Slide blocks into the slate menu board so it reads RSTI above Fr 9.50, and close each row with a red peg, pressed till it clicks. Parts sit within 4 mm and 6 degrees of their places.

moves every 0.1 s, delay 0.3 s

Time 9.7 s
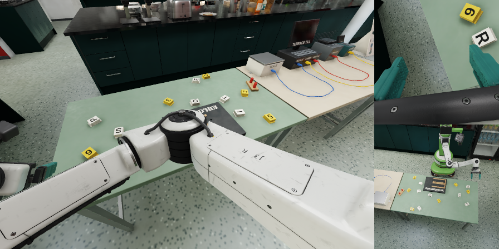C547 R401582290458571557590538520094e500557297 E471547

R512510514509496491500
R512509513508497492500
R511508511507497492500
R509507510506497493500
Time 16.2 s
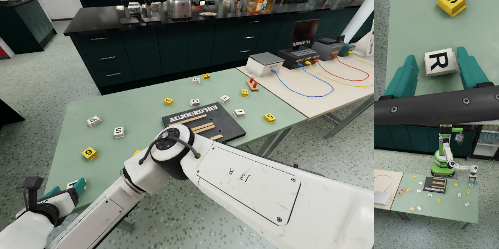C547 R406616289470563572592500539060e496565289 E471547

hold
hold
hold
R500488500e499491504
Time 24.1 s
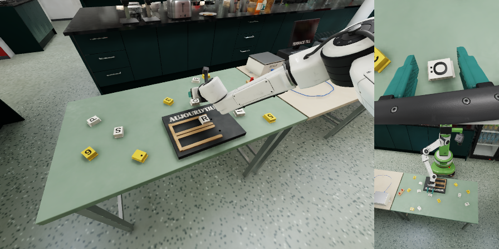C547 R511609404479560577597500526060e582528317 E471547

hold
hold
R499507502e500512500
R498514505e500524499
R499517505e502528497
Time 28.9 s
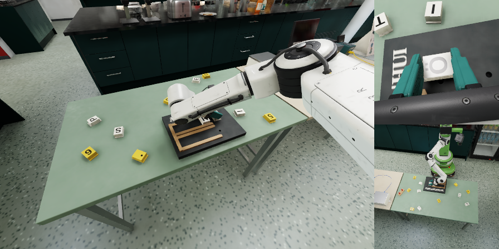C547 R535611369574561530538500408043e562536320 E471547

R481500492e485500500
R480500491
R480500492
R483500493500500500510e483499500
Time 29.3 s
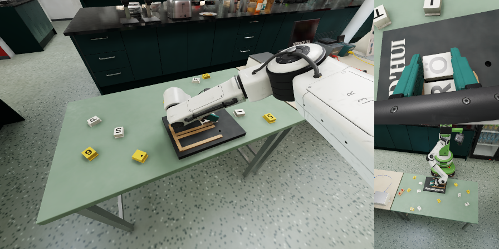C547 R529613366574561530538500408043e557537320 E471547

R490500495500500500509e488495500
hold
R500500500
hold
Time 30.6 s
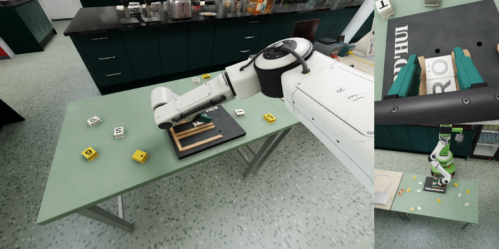C547 R522606363573561532540500408052e550527320 E471547

R461494500500467500500
R460495501500466500500
R459497500500466500500
R459498499500466500500
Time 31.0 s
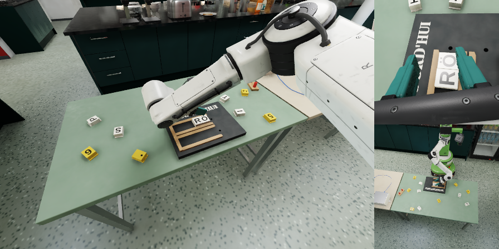C547 R510597364558561555569500428060e550518320 E471547

R459498498500465500500e513501501
R459498497500465501500e515502501
R459498497500466501500e513498500
R458498496500466500500e509491499
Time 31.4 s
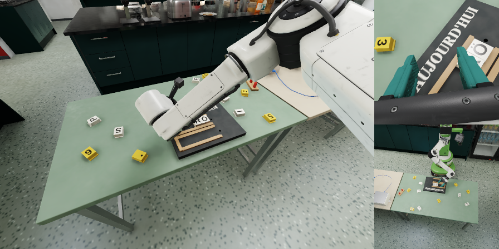C547 R492596364524561576595499470060e552516319 E471547

R458500495500465500500e508491499
R459500494500465501500e509495499
R459500494500465501500e511502500
R459501493500465501500
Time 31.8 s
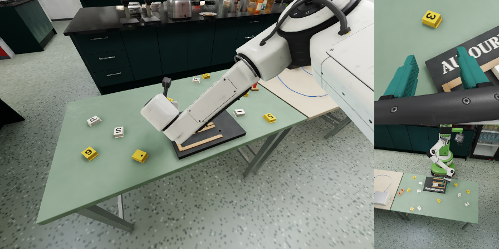C547 R472596361480561577597499526060e555514319 E471547

R460501492499465501500
R461501491499465500500
R461501491500466500500
R461503491500466501500
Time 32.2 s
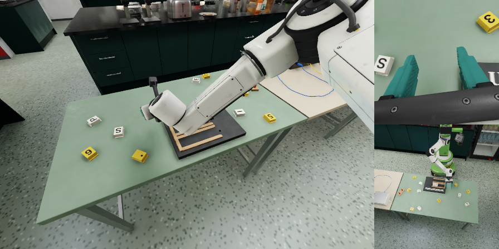C547 R455596358445561557572500569060e559516319 E471547

R462503490499465501500
R464503490499465500500
R465504490500466500500
R467507490500468501500
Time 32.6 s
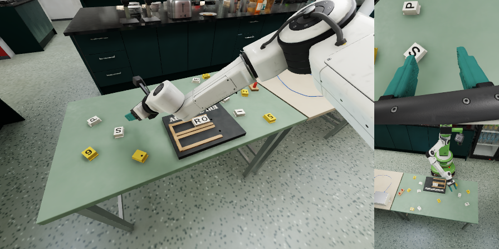C547 R438598354424561523529500596060e556524320 E471547

R476516492499475501500
R484525494499483500500
R492527497500491500500
R496523499
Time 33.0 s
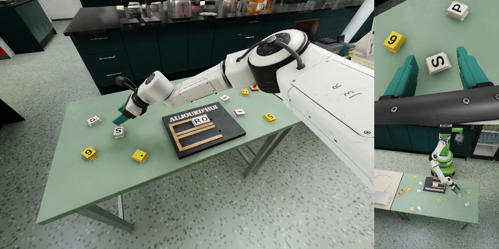C547 R425601350421561488485500599060e541536319 E471547

R500513500
R500505499
R500500500
hold
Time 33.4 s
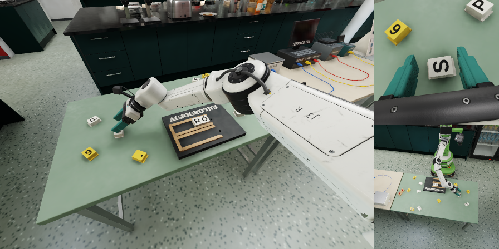C547 R423611349423561481477500597060e535545317 E471547

hold
R496505500
R493512500
R494516499
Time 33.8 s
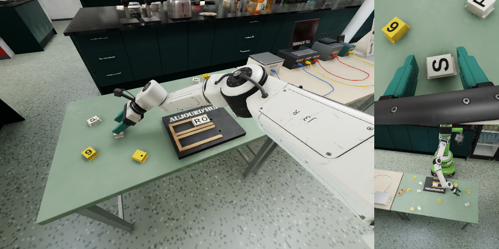C547 R423611349423561482477500597060e535546317 E471547

R497514500
R499508500
R500503500
hold
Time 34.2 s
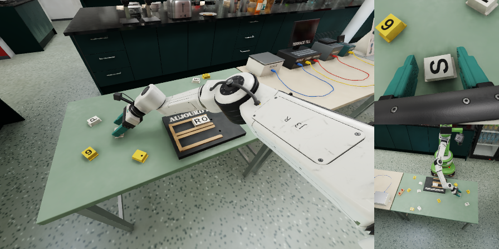C547 R421617349423561482477500597060e531551314 E471547

R500500500500500500474
hold
hold
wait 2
R500499500
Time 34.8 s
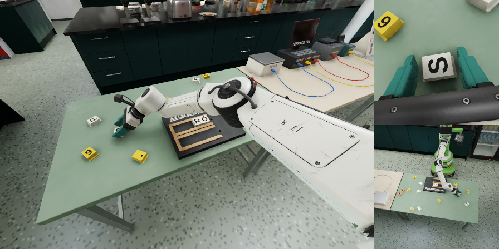C547 R421618349423561482477500597056e530552314 E471547

hold
hold
hold
hold
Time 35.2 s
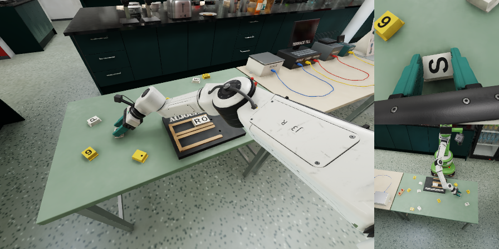C547 R421618349423561482477500597043e530552314 E471547

R500488500e503487503
R501474500500501500500
R505460502500503500500
R509456503500507500500
R519462506500516500500
R529474509500524500500
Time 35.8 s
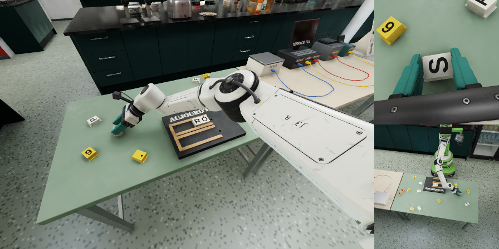C547 R421611349422561483478500598043e534543317 E471547

R536484511500529501500
R539491512500531501500
R541495512500532500500
R542496513500532500500e519471497
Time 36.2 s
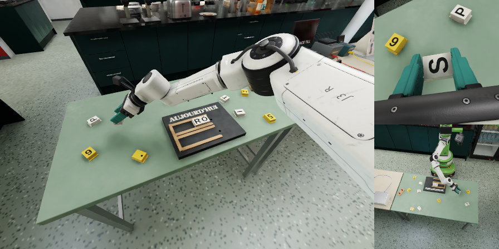C547 R430597352421561504505500600043e551527320 E471547

R543497513500533500500e513474496
R544498512500533500500e511484497
R543497511500533499500e512499499
R544498511500533499500e512507500
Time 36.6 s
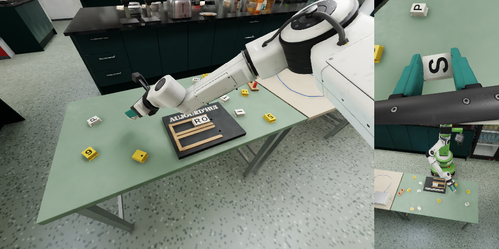C547 R450594358433560544555501584043e561516319 E471547

R545500510500533499500e505506500
R546500510500533499500
R545500509500533499500
R545501509500534500500
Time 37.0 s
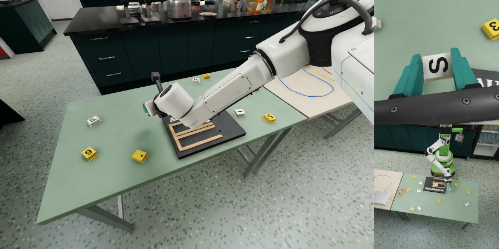C547 R467593362457561567584501554043e566516319 E471547

R545501507500534500500
R545501507500533499500
R545502506500533499500
R545503505500534499500e494507502
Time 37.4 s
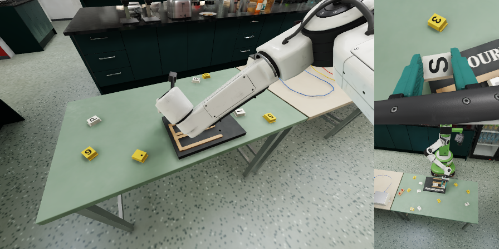C547 R489593366497561579600501502043e565517319 E471547

R545504504500534500500e495509502
R545504503500533500500e495504501
R545505503499533500500e495506501
R543505502499533500500e497510501
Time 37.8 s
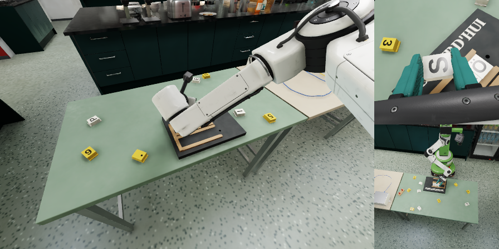C547 R508595368535561571590501456043e564521320 E471547

R541506501499532500500e499513501
R538509501500530500500e499508500
R528515501500522500500e492505501
R517523500500514500500e493510501
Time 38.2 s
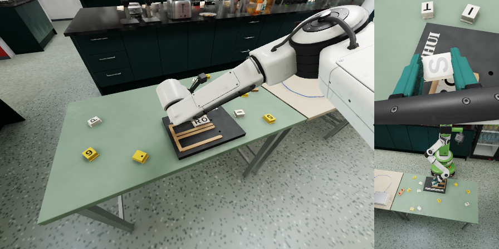C547 R525597369561561550564500423043e564524320 E471547

R508525499e495514501
R503522500500502500500
R500512500
hold
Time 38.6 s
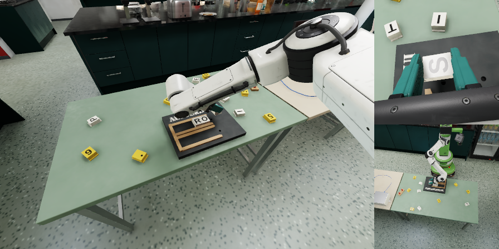C547 R536604369573561531539500408043e562527320 E471547

hold
hold
R499505500
R498511499
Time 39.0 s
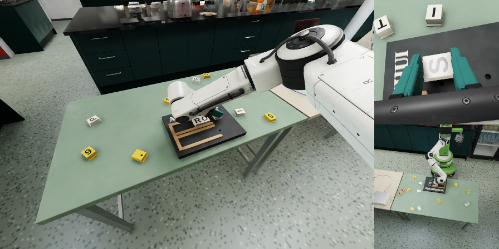C547 R536608369573561530538500408043e561529320 E471547

R496511498
R493506497
R489502495
R485501493
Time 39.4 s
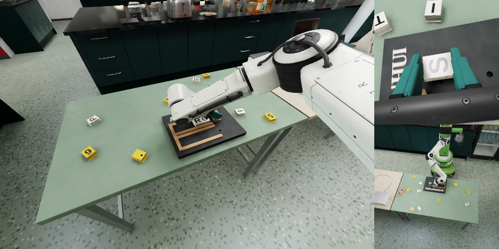C547 R535611369573561530539500408043e560532320 E471547

R481500492
R479500491
R480500492e484501499
R483500493500500500510e484498499
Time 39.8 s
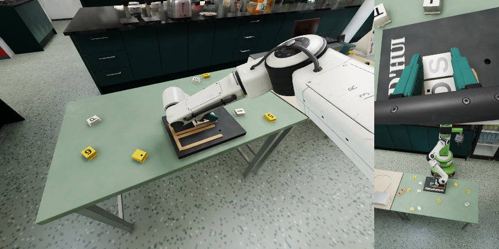C547 R528612366573561531539500408043e555533320 E471547

R490500496e492500499
R497500498
hold
hold
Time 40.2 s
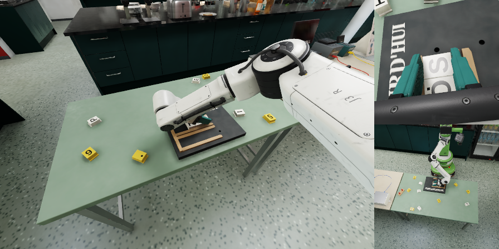C547 R522613363573561531539500408043e550535320 E471547

hold
hold
R500499500
hold
